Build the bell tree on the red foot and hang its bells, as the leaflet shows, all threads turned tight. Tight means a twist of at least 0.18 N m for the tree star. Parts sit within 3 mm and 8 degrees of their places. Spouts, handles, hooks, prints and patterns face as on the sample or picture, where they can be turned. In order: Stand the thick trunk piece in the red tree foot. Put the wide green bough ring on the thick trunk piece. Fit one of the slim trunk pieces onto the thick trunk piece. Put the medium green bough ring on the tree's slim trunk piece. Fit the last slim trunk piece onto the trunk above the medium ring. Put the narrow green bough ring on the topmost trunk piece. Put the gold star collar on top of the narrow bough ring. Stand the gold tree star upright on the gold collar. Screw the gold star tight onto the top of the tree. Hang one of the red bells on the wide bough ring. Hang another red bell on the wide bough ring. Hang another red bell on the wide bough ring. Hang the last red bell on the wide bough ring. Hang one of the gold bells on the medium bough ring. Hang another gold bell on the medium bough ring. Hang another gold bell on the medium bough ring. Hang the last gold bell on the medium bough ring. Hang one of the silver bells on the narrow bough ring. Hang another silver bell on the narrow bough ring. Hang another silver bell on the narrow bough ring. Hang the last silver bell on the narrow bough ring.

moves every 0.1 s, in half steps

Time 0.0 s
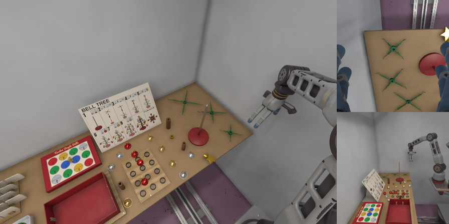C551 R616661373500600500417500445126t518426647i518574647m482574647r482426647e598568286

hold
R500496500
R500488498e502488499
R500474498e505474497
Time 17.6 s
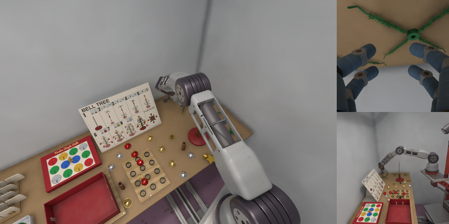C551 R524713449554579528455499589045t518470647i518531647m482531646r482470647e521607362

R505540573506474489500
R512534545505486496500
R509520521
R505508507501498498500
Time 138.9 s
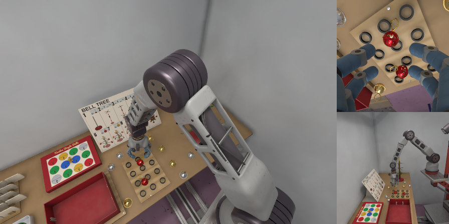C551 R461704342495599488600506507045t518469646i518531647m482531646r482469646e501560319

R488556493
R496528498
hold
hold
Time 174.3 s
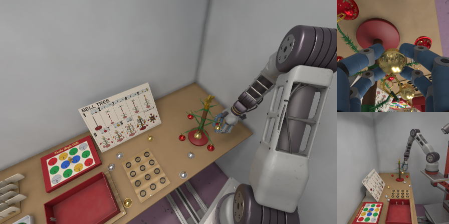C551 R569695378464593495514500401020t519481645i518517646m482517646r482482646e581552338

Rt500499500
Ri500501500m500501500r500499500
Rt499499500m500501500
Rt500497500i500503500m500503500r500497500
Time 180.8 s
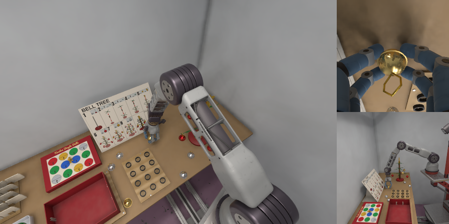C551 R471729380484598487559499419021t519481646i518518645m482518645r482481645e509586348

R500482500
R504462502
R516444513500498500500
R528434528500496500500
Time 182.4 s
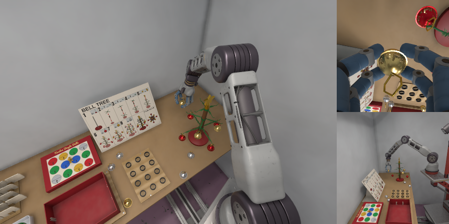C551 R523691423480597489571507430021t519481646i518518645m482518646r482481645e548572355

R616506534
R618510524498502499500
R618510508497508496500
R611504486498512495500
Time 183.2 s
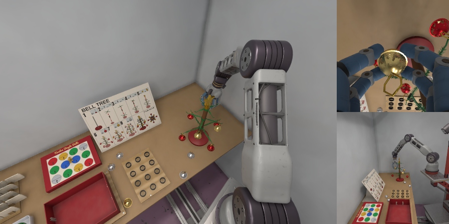C551 R560691417484598489560501420021t519481646i518518645m482518646r482481645e567567353

R498500474
hold
R500500500
hold
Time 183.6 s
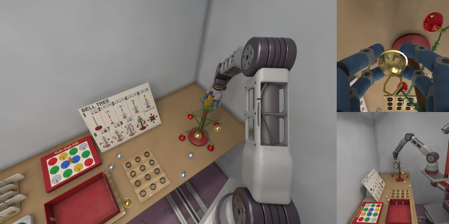C551 R560691414485598489559500419021t519481646i518518645m482518646r482481645e567565351

hold
hold
R492500489500498500500
R486504479500496500500
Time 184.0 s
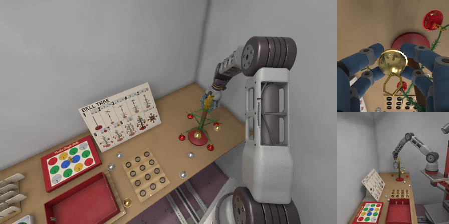C551 R558691412485598489560500420021t519481646i518518645m482518646r482481645e566564351

R485510476
R491516479
R491518482
R495518488t500502499i499496499m499496499r499504499
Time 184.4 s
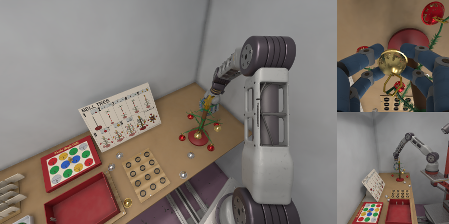C551 R556694408485598489561500421021t519481646i518518645m482518646r482481645e565563350

R497512494t500501500i500499500m500499500r500502500
Rt500499500i500501500m500501500r500499500
hold
Rt500499500i500501500m500501500r500499500
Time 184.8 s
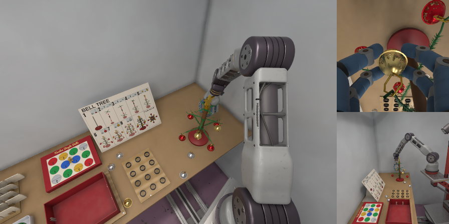C551 R556695407485598488561500421024t519480646i518519646m482520646r482479646e565564351

Rt500499500
Rt500498500i500502500m500502500r500498500
Rt500498500
hold
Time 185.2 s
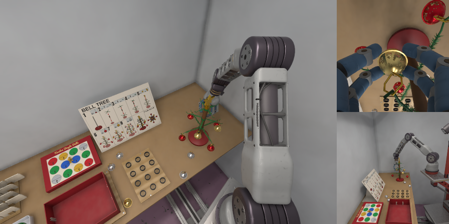C551 R556695408485598489561500421027t519478646i518521646m482521646r482478646e565564351

Rr500500499
Rr500501500
hold
hold
R504480502t500497500i500503500m500504500r500497500
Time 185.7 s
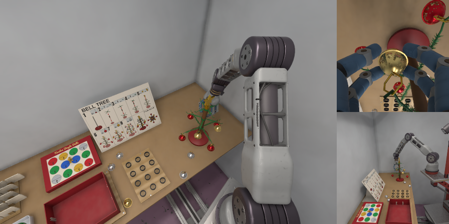C551 R556695408485598488561500421028t519477646i518522646m482522646r482478646e565564351

R508458506t500495500i500506500m500506500r500494500
R515436515504498502500t500495501i500506501r500494501
R521426525507494504500t500498501i500503501m500502501r500497501
R522410539518486509500t500496501i500504501m500504501r500496501
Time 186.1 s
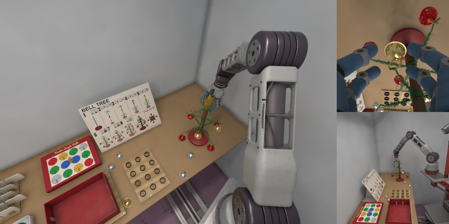C551 R560681412483598492563505423039t519472647i518527647m482527646r482473647e566558346

R520402551527480514500t500497500i500504500
R521396559535476516500m500503500r500497500
R522394561537474515500
R518390559539476512500
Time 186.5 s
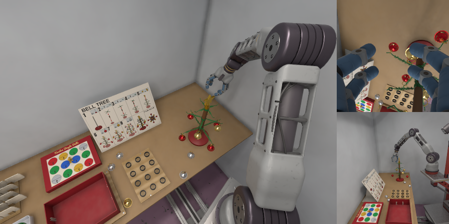C551 R564659425472595512574530439045t519469647i518531647m482530647r482470647e571550338

R509392552537480511500
R474402527531488514500
R436424498518498517500
R405460466502510517500
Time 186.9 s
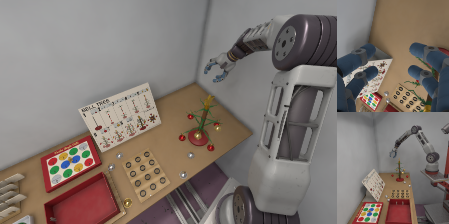C551 R555640429462588528573547451046t519469647i518531647m482531647r482469647e571543329

R396498445487516516500
R395522433479520514500
R400534429474520511500
R402538428472520510500
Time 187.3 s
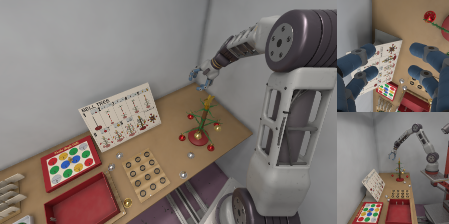C551 R533645414457588520560544434046t519469647i518531647m482531647r482469647e563538322

R402542428471520507500
R403542426472520506500
R404542424471518503500
R405540423473516504500
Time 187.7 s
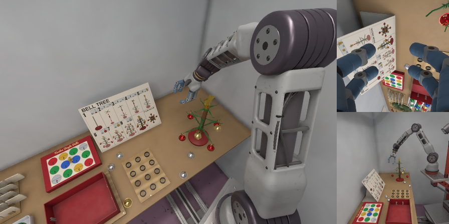C551 R513653398457590508548531418046t519469647i518531647m482531647r482469647e554538321

R408542422474514502500
R412542417477512501500
R416544415478508499500
R421544410480504499500
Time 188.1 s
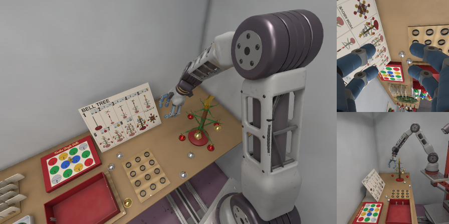C551 R496661382457590498542518411046t519469647i518531647m482531647r482469647e545538320

R423546410483502498500
R428546405485498499500
R432546403487494500500
R438548399489490499500
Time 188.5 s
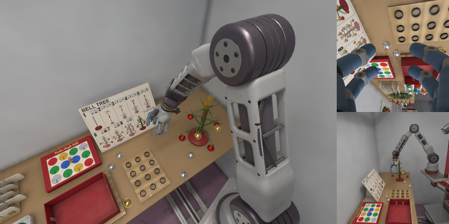C551 R481671362458590487543507410046t519469647i518531647m482531647r482469647e535540318

R442548397490486497500
R448550393492482498500
R453550392494478499500
R458554392496476498500
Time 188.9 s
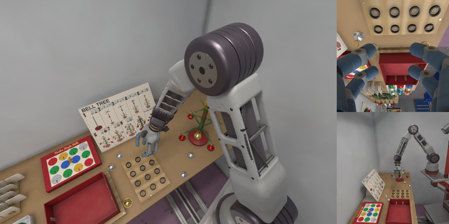C551 R469683336463590476556501417046t519469647i518531647m482531647r482469647e523543316

R460554393499476497500
R461556391499474497500
R462558392499472497500
R461562394502470496500
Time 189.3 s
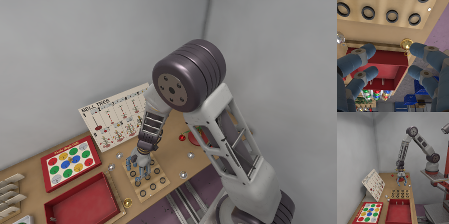C551 R461696313471591470571499430046t519469647i518531647m482531647r482469647e508549312

R462564396504470497500
R463566408504474500500
R468564424504478500500
R475556448503486499500
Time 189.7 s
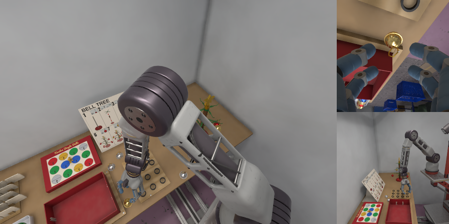C551 R455708296477592468582500443046t519469647i518531647m482531647r482469647e492559304

R485542472502494501500
R494524490
hold
R499500502500500500500
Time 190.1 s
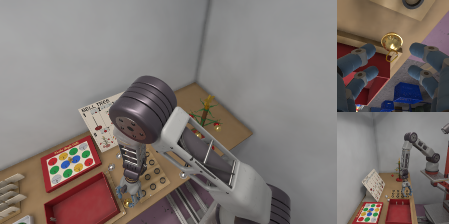C551 R453714292478592468583501445046t519469647i518531647m482531647r482469647e487564303

hold
hold
R496518498
R494540494498500499500
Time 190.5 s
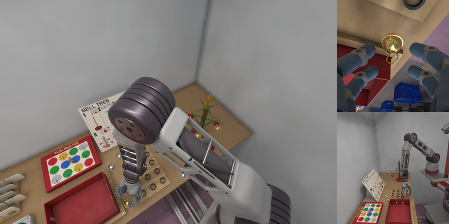C551 R452716292478592468583501445046t519469647i518531647m482531647r482469647e486565303

R492552494499502497500
R493550492499502497500t500502500i500498500m500498500r500502500
R493546492t500506500i500495500m500494500r500506500
R495540493t500509500i500492500m500491500r500509500
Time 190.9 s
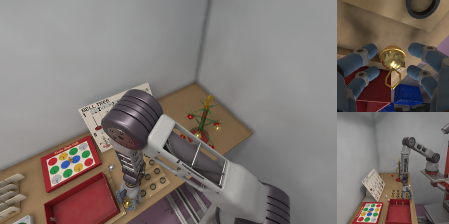C551 R451726290479592467583499444042t519471647i518529647m482529647r482471647e479574304

R496522495t500505500i500490500m500493500r500510500
R499508497t500505500i500495500m500495500r500505500
Rt500505500i500495500m500495500r500504500
R500500500t500504499i500497499m500495499r500504499
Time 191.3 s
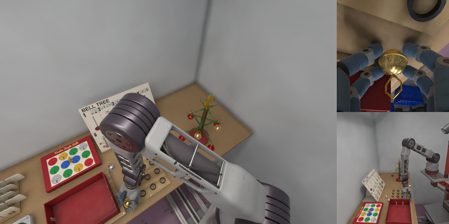C551 R451729290479592467583499444024t519480647i518521647m482521647r482480647e478577304

Rt500506498i500492497m500491497r500510497
Rt500506497i500490496m500489496r500511496
Rt500504498i500493498m500493497r500508497
Rm500494498r500506498
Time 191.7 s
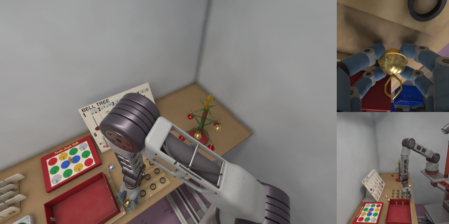C551 R450729290479592468583499444020t519482645i518518645m482517645r482483646e478577304

hold
hold
R501480503i500493498r500506498
R502462508500498500500t499504499
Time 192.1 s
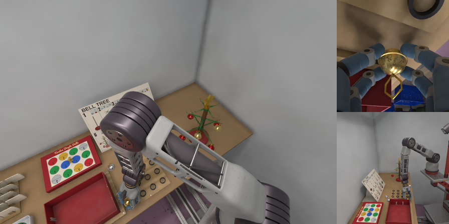C551 R451726290479592468583499444020t519482645i518518645m482517645r482483646e478576304

R508448527501492503500
R515448553501484503500
R524456583502476505500
R531472604503468506500
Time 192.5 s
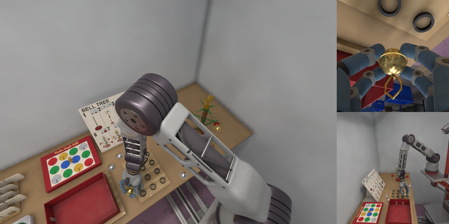C551 R454716303480592466590503456020t519482646i518518645m482517645r482483646e487568310

R536480616502466508500
R537482619502464508500
R537482619502464508500t500506498i500491497m500493498r500508497
R538480617503464506500m500492498r500509497
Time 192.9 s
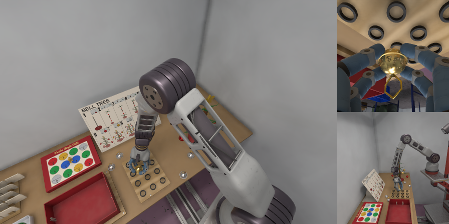C551 R462712328484591462598509481020t519482646i518518645m482517645r482483645e498568325

R541478615502466505500i500490497m500491497
R547478613503466504500
R552478611503466504500m500492497
R556474609504466502500
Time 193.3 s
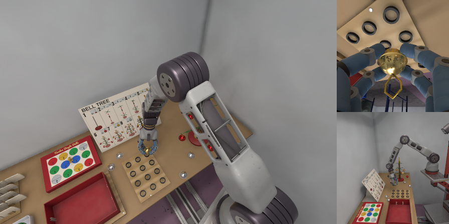C551 R472707352490591460599513506019t519482646i518518645m482516645r482483645e508570336

R561472603504466500500
R566472598504466497500
R572472595503468495500
R577470590504468493500
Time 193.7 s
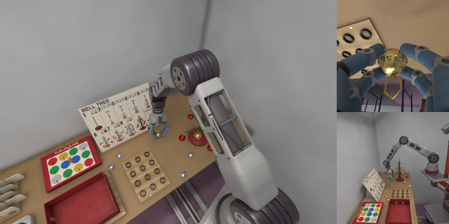C551 R487701373502592461595511530019t519482646i518518645m482516645r482483645e517571343

R582468584503468490500
R584468581501468489500
R583468578501470489500
R581470574501472489500
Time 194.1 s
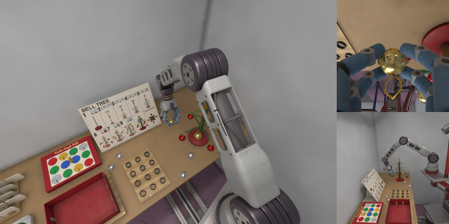C551 R505694391516592464586504551019t519482646i518518645m482516645r482483645e524573349

R574476562500476491500
R564482545499480493500
R551486523499486493500
R542494506
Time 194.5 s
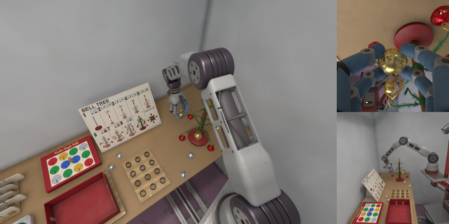C551 R518690399525591466579501561019t519482646i518518645m482516645r482483645e529574352

R523498499
R510500498
hold
hold
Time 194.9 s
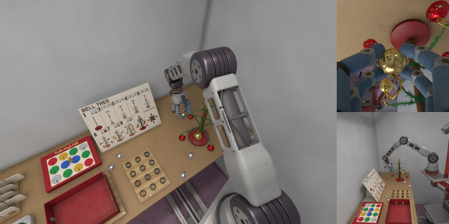C551 R520690399526591466579500561019t519482646i518518645m482516645r482483645e531573351

R510500494502496501500
R520502488501492503500
R525508486501494503500
R522518489
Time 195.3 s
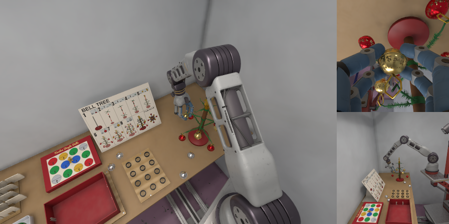C551 R524692396525591468577501564019t519482646i518518645m482516645r482483645e532571351

R518520491
R512518495t499505498i500492497m500494498r500507497
R507510499t500502499i500497499m500498499r500502499
R503504499t500499500i500501500m500501500r500499500
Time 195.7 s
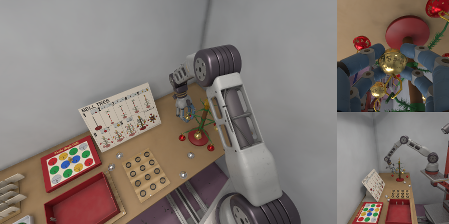C551 R527695396526591468577501564020t519482646i518518646m482517645r482482645e533572351

hold
Rt500499500i500501500m500501500r500499500
Rt500499500i500501500m500501500r500499500
Rt500497500i500503500m500503500r500497500
